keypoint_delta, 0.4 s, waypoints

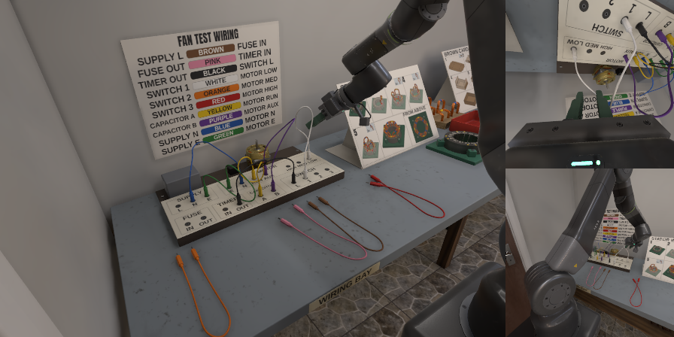R 166 342 866, -64 67 39, -60 -12 -79, 24. Base. Camera 1335, -4 49 87, 100 9 0

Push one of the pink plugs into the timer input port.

R498481415486490499479442544 B500500500
